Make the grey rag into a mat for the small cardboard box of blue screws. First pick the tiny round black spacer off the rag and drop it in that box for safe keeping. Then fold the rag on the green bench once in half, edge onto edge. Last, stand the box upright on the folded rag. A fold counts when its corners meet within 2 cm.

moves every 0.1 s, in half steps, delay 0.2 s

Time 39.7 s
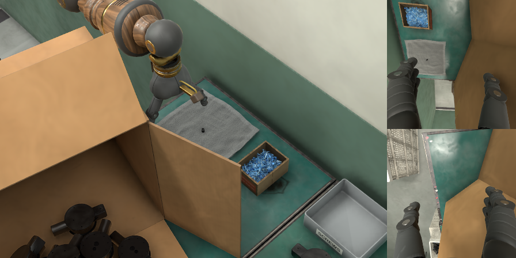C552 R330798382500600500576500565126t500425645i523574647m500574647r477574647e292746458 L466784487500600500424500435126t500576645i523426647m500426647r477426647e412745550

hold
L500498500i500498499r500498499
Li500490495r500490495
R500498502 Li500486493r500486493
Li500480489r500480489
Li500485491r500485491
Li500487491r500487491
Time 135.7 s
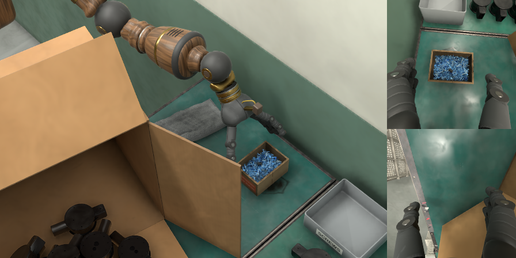C552 R330837382500600500576500565126t500425645i523574647m500574647r477574647e292785458 L514831495538581455424500435126t500579643i523423645m500423645r477422645e425789574

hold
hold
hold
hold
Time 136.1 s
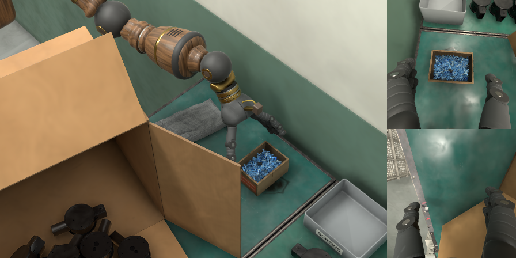C552 R330837382500600500576500565126t500425645i523574647m500574647r477574647e292785458 L514831495538581455424500435126t500579643i523423645m500423645r477422645e425789574

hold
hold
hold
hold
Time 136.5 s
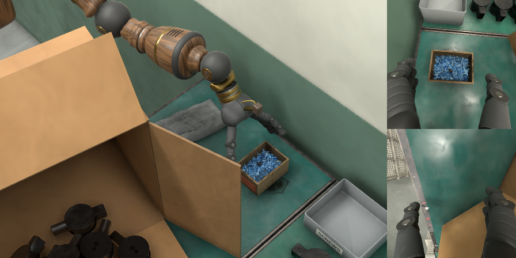C552 R330837382500600500576500565126t500425645i523574647m500574647r477574647e292785458 L514831495538581455424500435126t500579643i523423645m500423645r477422645e425789574

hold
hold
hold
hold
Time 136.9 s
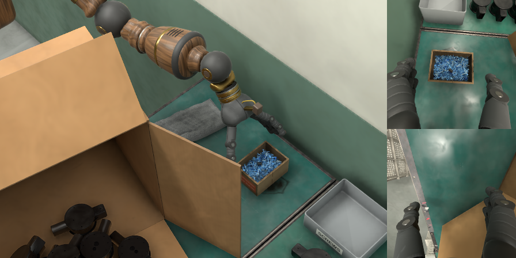C552 R330837382500600500576500565126t500425645i523574647m500574647r477574647e292785458 L514831495538581455424500435126t500579643i523423645m500423645r477423645e425789574

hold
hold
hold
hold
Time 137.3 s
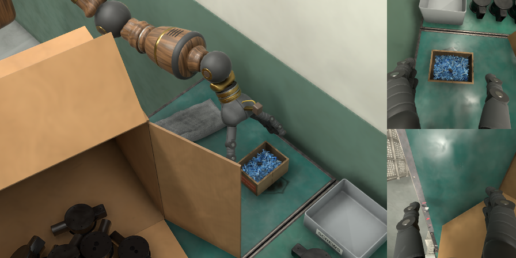C552 R330837382500600500576500565126t500425645i523574647m500574647r477574647e292785458 L514831495538581455424500435126t500579643i523423645m500423645r477422645e425789574

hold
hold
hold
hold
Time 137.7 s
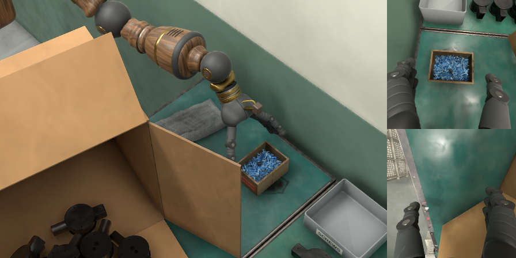C552 R330837382500600500576500565126t500425645i523574647m500574647r477574647e292785458 L514831495538581455424500435126t500579643i523423645m500423645r477422645e425789574

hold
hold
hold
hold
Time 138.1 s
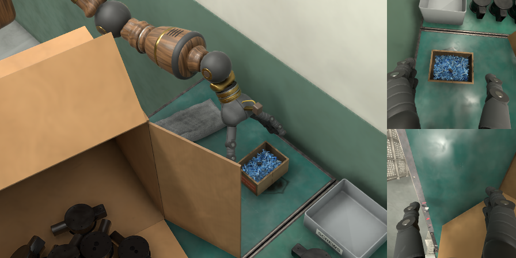C552 R330837382500600500576500565126t500425645i523574647m500574647r477574647e292785458 L514831495538581455424500435126t500579643i523423645m500423645r477422645e425789574

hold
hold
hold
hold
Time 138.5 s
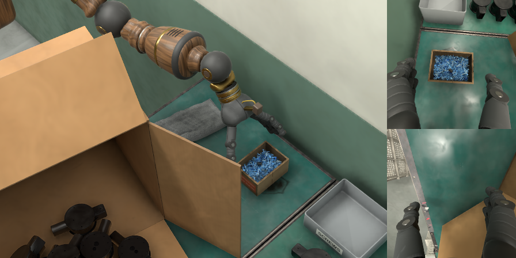C552 R330837382500600500576500565126t500425645i523574647m500574647r477574647e292785458 L514831495538581455424500435126t500579643i523423645m500423645r477422645e425789574

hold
L504508494
L507520490
L509528486
